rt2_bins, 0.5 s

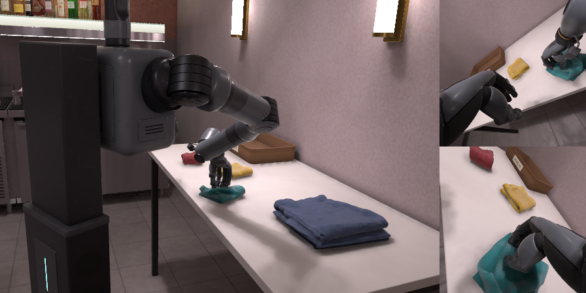R 566 95 830, -8 -2 -100, 97 21 -9, 27, tips 17 25 123, 25 68 125, 6 69 125, -14 68 121. L 492 309 991, 0 0 -100, -97 25 0, 26, tips 17 -26 124, 25 -68 125, 6 -68 125, -14 -68 121. Base. Camera -557 -853 1367, 74 62 -25, 65 -76 4

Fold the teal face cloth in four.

0 129 128 127 131 116 128 255 129 141 124 127 120 126 128 122 127 128 126 128 128 128 128 128 128 128 188 128 128 128 128 128 128 128 128 128 128 128 128 128 128 128
